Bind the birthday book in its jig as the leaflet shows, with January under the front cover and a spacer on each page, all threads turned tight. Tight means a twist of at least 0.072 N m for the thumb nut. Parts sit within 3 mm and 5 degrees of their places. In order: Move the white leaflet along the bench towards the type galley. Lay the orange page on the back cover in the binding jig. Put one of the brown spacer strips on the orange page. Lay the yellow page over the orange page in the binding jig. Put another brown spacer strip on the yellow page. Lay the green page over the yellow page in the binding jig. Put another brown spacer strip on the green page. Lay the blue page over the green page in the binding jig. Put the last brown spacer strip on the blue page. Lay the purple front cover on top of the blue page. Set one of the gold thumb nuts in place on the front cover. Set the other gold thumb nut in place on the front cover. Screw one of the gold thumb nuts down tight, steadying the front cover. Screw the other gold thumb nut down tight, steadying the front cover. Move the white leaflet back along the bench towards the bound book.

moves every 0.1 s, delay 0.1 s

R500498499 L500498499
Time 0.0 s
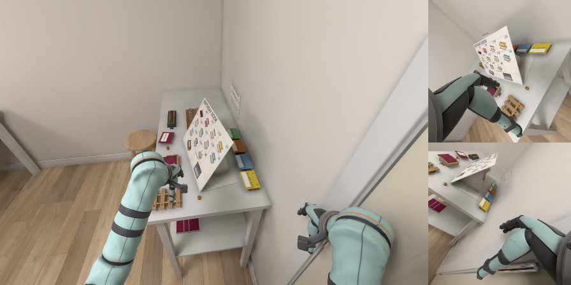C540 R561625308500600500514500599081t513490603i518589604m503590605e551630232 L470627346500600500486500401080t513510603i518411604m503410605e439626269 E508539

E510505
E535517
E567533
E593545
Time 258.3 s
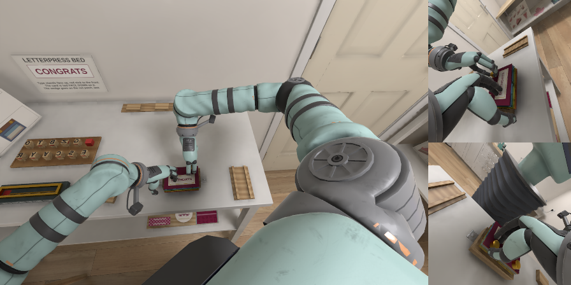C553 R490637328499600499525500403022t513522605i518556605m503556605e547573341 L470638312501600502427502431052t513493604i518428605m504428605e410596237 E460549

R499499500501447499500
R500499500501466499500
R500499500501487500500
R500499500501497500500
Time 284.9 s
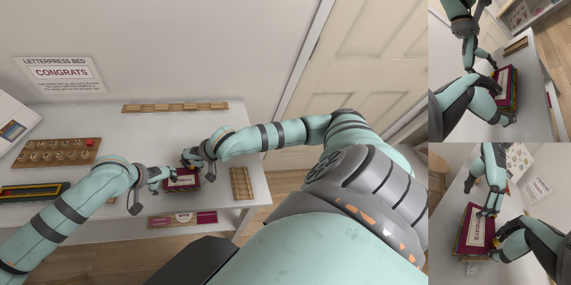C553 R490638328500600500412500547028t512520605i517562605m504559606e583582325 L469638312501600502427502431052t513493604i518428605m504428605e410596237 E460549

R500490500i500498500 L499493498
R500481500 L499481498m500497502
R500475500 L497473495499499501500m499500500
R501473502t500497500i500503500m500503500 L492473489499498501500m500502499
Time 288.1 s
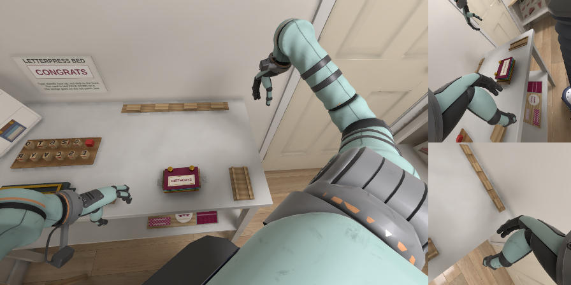C553 R547600370512592463469539587054t512506605i518573605m504573606e593581316 L446621287500600500442500418052t513493604i518428606m503428605e387587211 E460549

hold
hold
hold
hold
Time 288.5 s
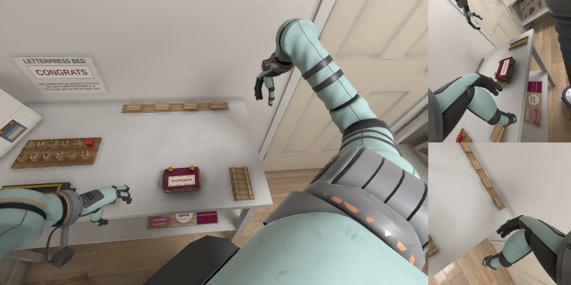C553 R547600370513592463469539587054t512506605i518573605m504573606e593581317 L446621287500600500442500418052t513493604i518428606m503428605e387587211 E460549

R500497498
hold
hold
hold
R500495498e508483500 L500496499e498493501
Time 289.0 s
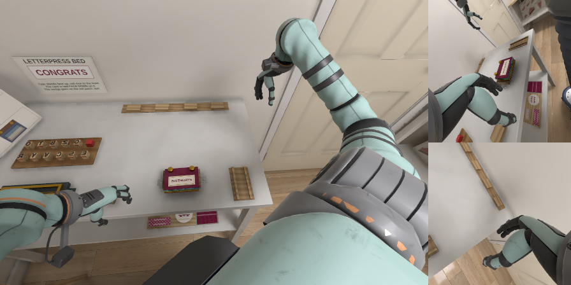C553 R547599370513592463469539587054t512506605i518573605m504573606e593581317 L446621287500600500442500418052t513493604i518428606m503428605e387587211 E460549

R500488498e519456498 L500489499e496480501
R500480498e520438497 L500481498e496468500
R500474497e516432498 L500474498501499500500e497462500
R500471497e511433498 L500471498e497461501
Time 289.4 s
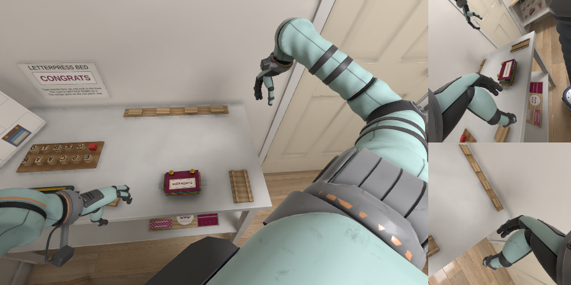C552 R545598372513592463469539587054t512506605i518573605m504573606e600563318 L444620289500600500443500418052t513493604i518428606m503428605e384581213 E460549

R500475499e505447499 L500476498500500500500e499466501
R500478500e502456499 L499479499e501470500
R500478500e501456499 L499478500e501471500
R500477499e500456499 L500478499e500471500
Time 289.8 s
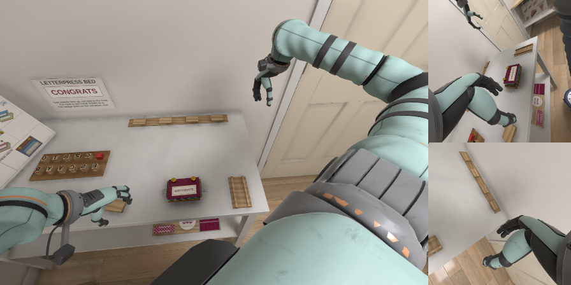C551 R543598374513592463469539587054t512506605i518573605m504573606e599551320 L442620291500600500443500418052t513493604i518428606m503428605e382577216 E460549

R500479498e499457499 L500480498e500472501
R500482498e498460500 L500483498e500474501
R500487498e497467501 L500488499e502479500
Re497479501 Le501488501
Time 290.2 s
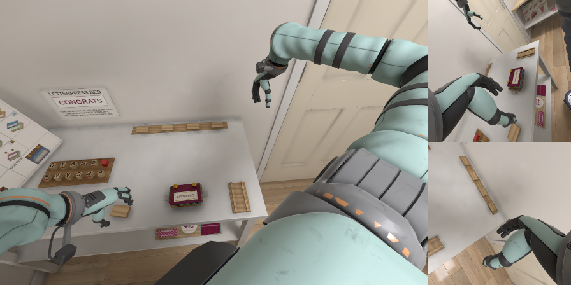C550 R542600376513592463469539587054t512506605i518573605m504573606e597542321 L441622293500600500443500418052t513493604i518428606m503428605e381574218 E460549

hold
R499500499500501500500
L499497499500500500500
hold
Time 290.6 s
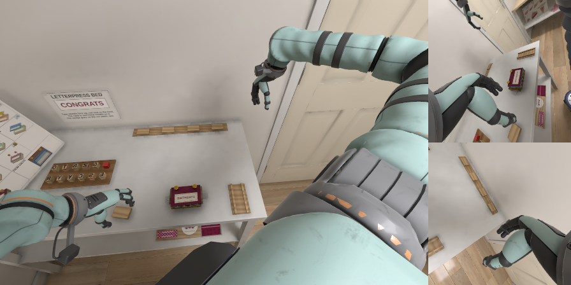C550 R542601376513592463470539587054t512506605i518573605m504573606e597541321 L441623293500600500443500418052t513493604i518428606m503428605e381574218 E460549

B501500501
B503501506
B506503514
B511504523
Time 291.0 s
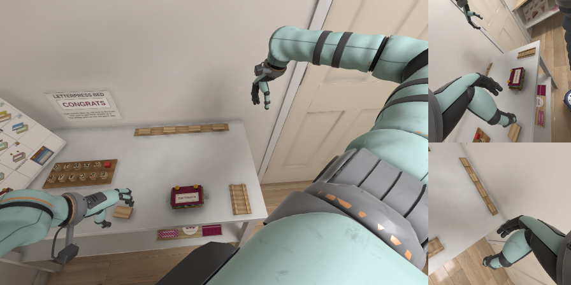C550 R541601376513592463470539587054t512506605i518573605m504573606e597541321 L440623293500600500443500418052t513493604i518428606m503428605e380574219 E460549

B515506531
B519508540
B523510548
B526511554
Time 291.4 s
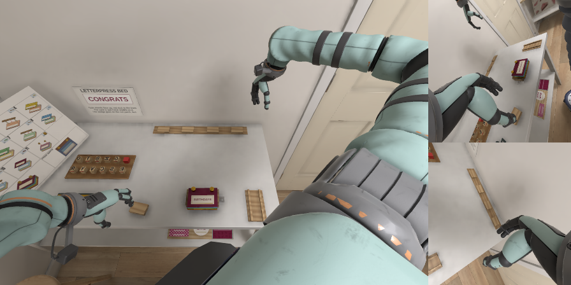C550 R541601376513592463470539587054t512506605i518573605m504573606e596541321 L440623293500600500443500418052t513493604i518428606m503428605e380574218 E460549

B529512560
B531513566
B533515571
B535516575
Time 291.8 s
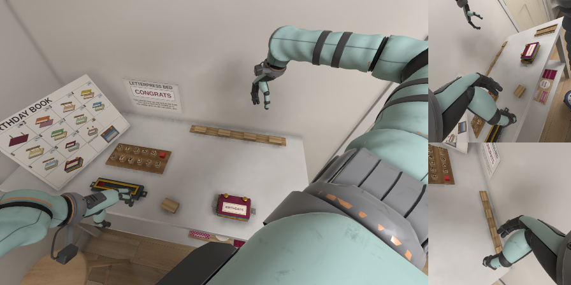C550 R541601376513592463470539587054t512506605i518573605m504573606e596541321 L440623293500600500443500418052t513493604i518428606m503428605e380574217 E460549

B537517578
B537517579
B537517580
B538517580
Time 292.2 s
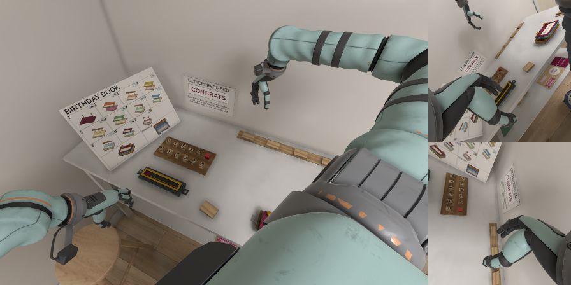C550 R541601376513592463470539587054t512506605i518573605m504573606e597541320 L441623292500600500443500418052t513493604i518428606m503428605e380574217 E460549

B537517579
B536517577
B535516574
B533514570
